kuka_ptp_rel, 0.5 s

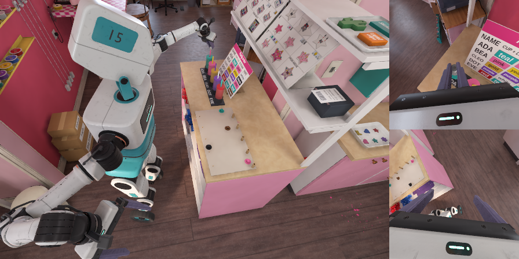R joints 96 127 -50 121 -56 103 -151, 211 -466 1191, 42 19 -89, -33 -88 -34, 128. L joints 83 86 -66 58 -117 73 30, 415 833 1092, 30 49 -82, 85 -53 0, 15. Torso joints 406. Base. Camera 378 -573 1878, -2 61 -80, 100 9 4

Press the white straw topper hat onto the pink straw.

L: PTP_REL {A1 -2.75, A2 0.94, A3 -1.51, A4 0.83, A5 1.88, A6 -3.21, A7 1.49}
L: GRIP(10.6)
